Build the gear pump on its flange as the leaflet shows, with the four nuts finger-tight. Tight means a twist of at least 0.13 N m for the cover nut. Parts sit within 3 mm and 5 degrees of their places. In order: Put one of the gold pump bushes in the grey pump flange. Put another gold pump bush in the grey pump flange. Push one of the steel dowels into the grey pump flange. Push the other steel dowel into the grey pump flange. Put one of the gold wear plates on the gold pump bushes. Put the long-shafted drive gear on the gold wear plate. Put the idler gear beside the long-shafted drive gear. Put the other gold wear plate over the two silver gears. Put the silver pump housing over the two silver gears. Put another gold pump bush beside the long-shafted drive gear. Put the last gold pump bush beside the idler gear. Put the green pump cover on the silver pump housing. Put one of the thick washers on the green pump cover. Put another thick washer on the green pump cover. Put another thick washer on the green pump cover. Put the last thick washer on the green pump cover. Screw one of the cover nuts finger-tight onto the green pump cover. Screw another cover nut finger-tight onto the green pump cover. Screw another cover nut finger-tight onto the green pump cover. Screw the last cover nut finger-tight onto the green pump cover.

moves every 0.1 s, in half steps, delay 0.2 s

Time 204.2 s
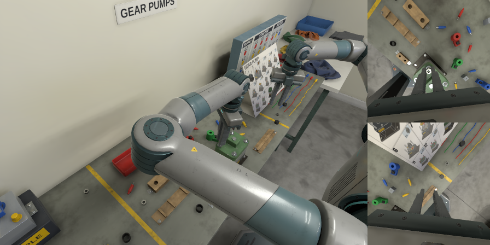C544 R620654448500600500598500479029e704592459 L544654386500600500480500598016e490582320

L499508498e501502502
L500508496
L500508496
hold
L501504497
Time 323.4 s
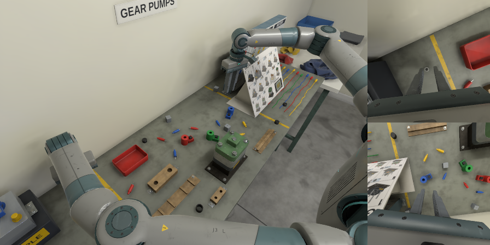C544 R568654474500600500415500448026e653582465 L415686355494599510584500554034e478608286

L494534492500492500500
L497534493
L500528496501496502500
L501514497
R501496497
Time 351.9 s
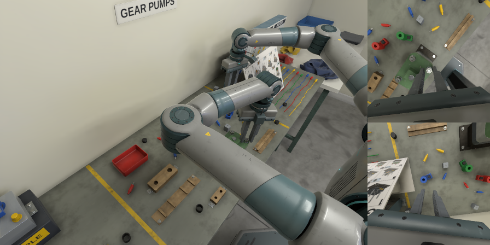C544 R568654474500600500415500448026e653581465 L572658391500600500597500524027e504592341

L501498497500362500500e499488498
L500498496502370499500
L500498496502408499500
hold
hold
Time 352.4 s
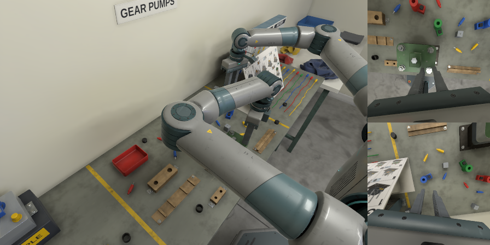C544 R568654474500600500415500448026e653581465 L572658391500600500536500593027e504589341

hold
hold
L501498497500502500473
L501498497500508500500
L501498497500532500500
L500500496500562500500
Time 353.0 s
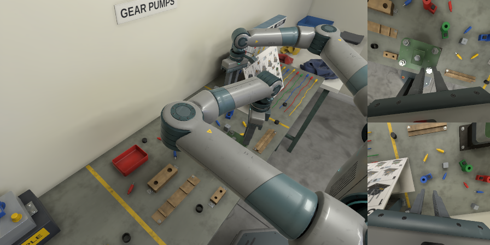C544 R568654474500600500415500448026e653581465 L572658392500600501530500595016e504589341

L500500496500594500500
L500500496500618500500
L500500496500632500500
L500500496500638500500
L499500494500638500500
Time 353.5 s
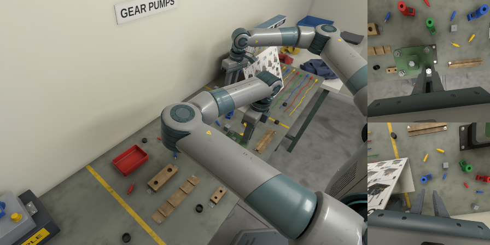C544 R568654474500600500415500448026e653581465 L572658392500600500584500554016e504591341

L499500494501638502500e500504500
L499500494501638502500
L499500494501638502500
L499500494499638503500
L499500494499638503500
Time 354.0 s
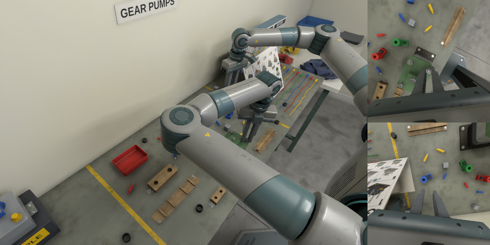C544 R568654474500600500415500448026e653581465 L572658392500600501594500465016e503593341

L499500494499638503500
L499500494500638500500
L499500494500638500500
L499500494500638500500
L499500494501638502500
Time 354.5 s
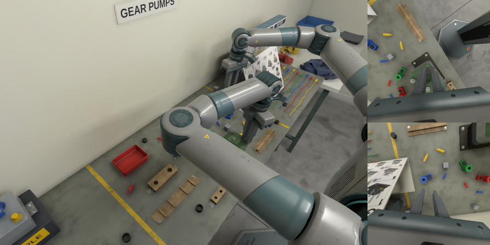C544 R568654474500600500415500448026e653581465 L572658392500600500508500400016e504595341

L500500496501638502500
L500500496501638502500e500500500
L500500496500638500500
L499500494498638501500
L497500495498636501500
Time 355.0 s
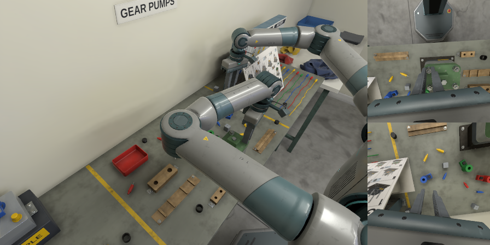C544 R568654474500600500415500448026e653582465 L572658392500600501425500434016e504596341

L497500495501636502500
L499500494501638502500
L500500496501638502500
L500500496498630501500
L500500496498592501500
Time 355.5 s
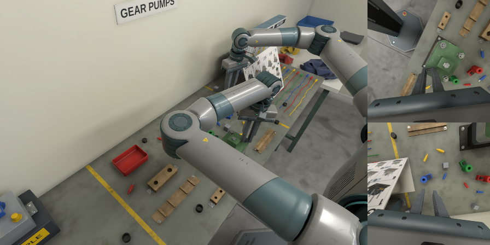C544 R568654474500600500415500448026e653582465 L572658392500600501405500530016e504598342

hold
L500498496500518500500
hold
hold
hold
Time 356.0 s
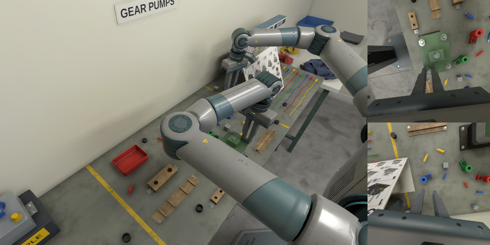C544 R568654474500600500415500448026e653582465 L572658392500600500432500573016e504599342

L500498496500496500511
L500498496500490500500
L500498496500466500500
L498498496500438500500e500494500
L499500498500406500500
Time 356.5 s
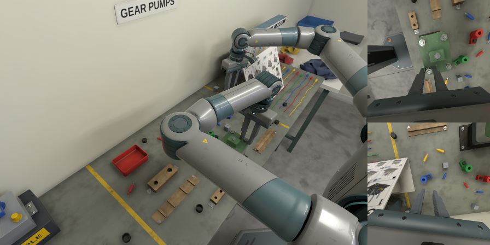C544 R568654474500600500415500448026e653582465 L572658391500600500424500565027e504599342

L499498498500382500500
L501500497500370500500
L501498497500364500500
L501498497500362500500e500494500
Re494510501 L501498497500362500500
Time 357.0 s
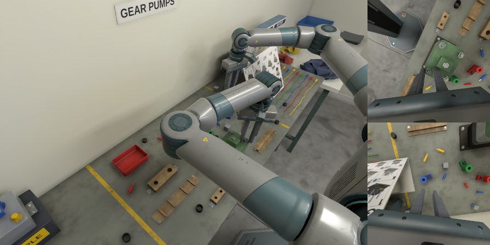C544 R568654474500600500415500448026e653581465 L572658391500600500402500482027e504598342

L500498496500362500500
L500500496500362500500
L500498496500362500500
L501498497500362500500e499488498
L501498497500362500500
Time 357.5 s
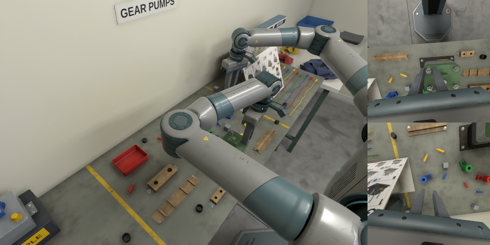C544 R568654474500600500415500448026e653582465 L572658391500600500456500410027e504597342

L499498498500362500500
L499496498500362500500
L500498496500364500500
L500498496500364500500
L501498497500362500500
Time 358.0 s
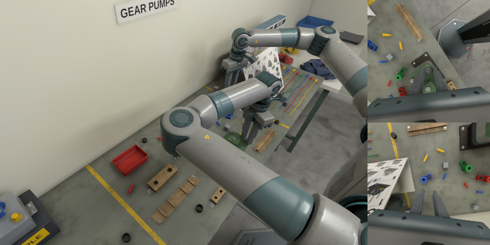C544 R568654474500600500415500448026e653583465 L572658391500600500563500422027e504594341

L501498497500362500500
L501498497500362500500
L501498497500362500500
L501498497500362500500
L501498497500362500500
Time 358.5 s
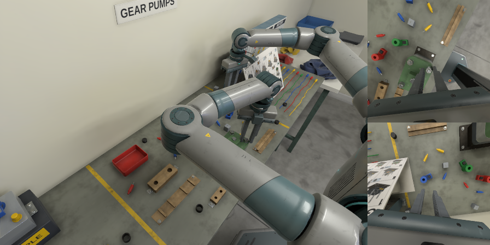C544 R568654474500600500415500448026e653583465 L572658391500600500599500514027e504592341

L501498497500362500500
L499498498500362500500
L498500496502370499500
L500500496502408499500
L500498496
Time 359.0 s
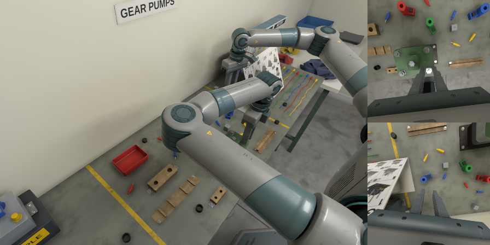C544 R568654474500600500415500448026e653583465 L572658391500600500541500591027e504590341

L501498497500484500500
hold
hold
hold
L500498496500502500473
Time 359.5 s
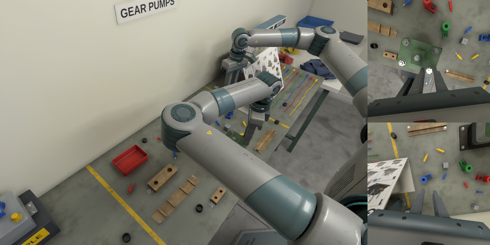C544 R568654474500600500415500448026e653583465 L572658391500600500529500596027e504590341

L500498496500510500500
L501498497500534500500
L500498496500562500500
L500498496500594500500
L500498496500616500500
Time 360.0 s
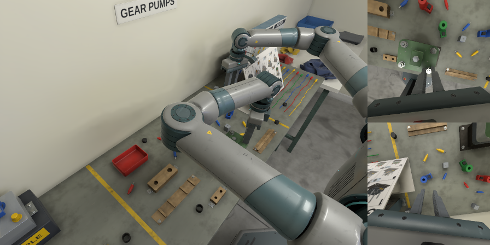C544 R568654474500600500415500448026e653583465 L572658392500600500551500586016e504591341

L500498496500630500500
L500498496500634500500
L499498494500636500500
L499498494500638500500
L499498494500638500500e500504500
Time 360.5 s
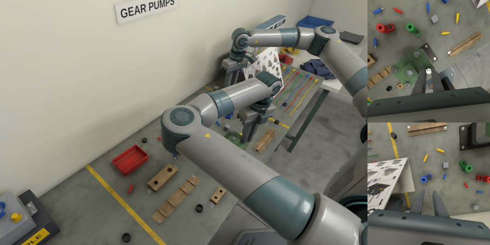C544 R568654474500600500415500448026e653583465 L572658392500600500600500508016e504594341

L499498494501638502500
L499498494501636502500
L499498494500636500500
L499498494500636500500
L499498494500638500500
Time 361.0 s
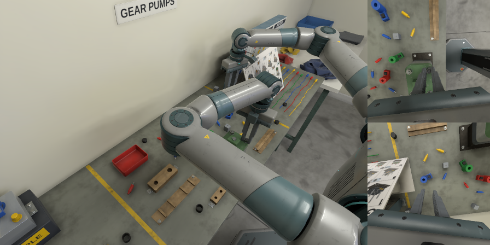C544 R568654474500600500415500448026e653583465 L572658392500600500559500419016e504595341

L499498494501638502500
L497498495501638502500
L497498495501638502500
L497498495501636502500
L497498495501636502500
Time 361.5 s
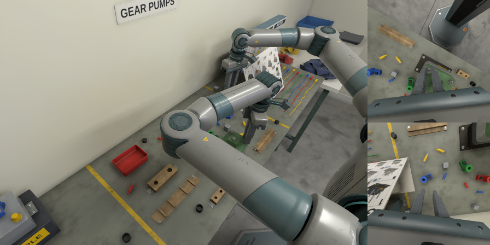C544 R568654474500600500415500448026e653583465 L572658392500600500471500404016e504598341

L498498496501634502500
L498498496500614500500
L498498496500590500500
L498498496500564500500e500498500
L500498496501548502500
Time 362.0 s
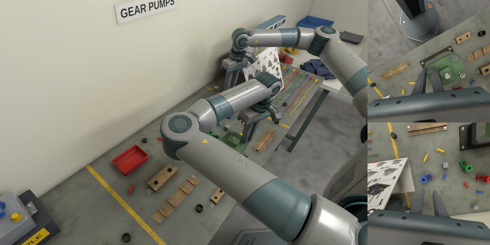C544 R568654474500600500415500448026e653583465 L572658392501600500405501468016e504599342

L499498494501530502500
hold
hold
hold
L498498496498504501510
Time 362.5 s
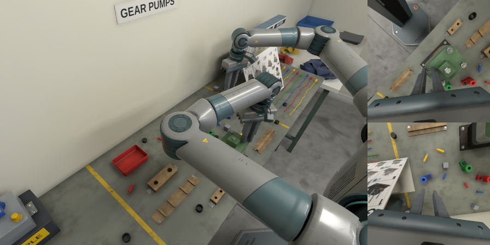C544 R568654474500600500415500448026e653582465 L572658392500600501402500483017e504599342

hold
hold
L501498497
hold
hold
L500478496
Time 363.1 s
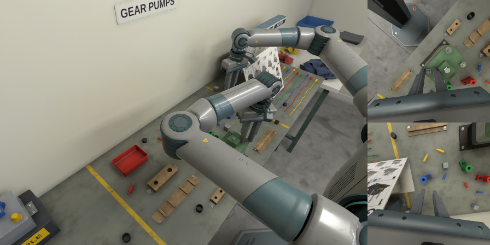C544 R568654474500600500415500448026e653582465 L572658391500600500401500484027e504598342

L499458494
L492434488502496499500
L483424477502494499500
L462428452500490500500
L442442428500486500500
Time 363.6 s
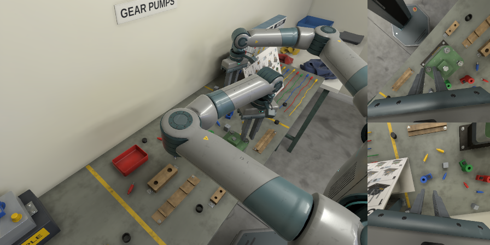C544 R568654474500600500415500448026e653582465 L571651391500600500401500483027e503593340

L427454411500482500500
L419464403500482500500
L420470401498482501500e438466383
L420474401498482501500e444452372
L421476402498482501500e449462367
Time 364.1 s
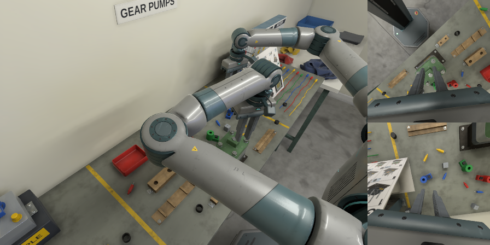C544 R568654474500600500415500448026e653583465 L557640375500600501404500472027e490587321

L420476401497482499500e454480365
L421480402499482498500
L423482406500482500500
L435486422498486501500
L451490439498490501500
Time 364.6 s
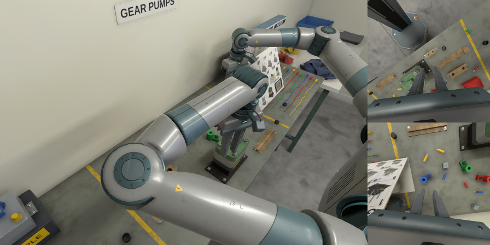C544 R568654474500600500415500448026e653583465 L538635352500600501409501458027e480582291

L472494464498494501500
hold
hold
hold
hold
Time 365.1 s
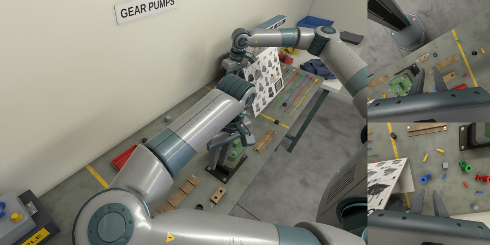C544 R568654474500600500415500448026e653583465 L532634345500600500411500454027e479582280

R501498497
hold
hold
hold
hold
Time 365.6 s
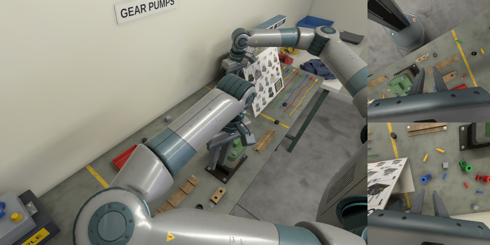C544 R568654474500600500415500448026e653583465 L532634345500600500411500454027e479582281

hold
hold
hold
hold
hold
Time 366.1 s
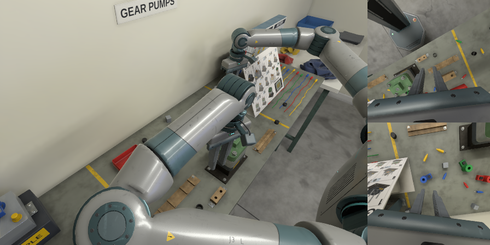C544 R568654474500600500415500448026e653583465 L532634345500600500411500454027e479582281

done
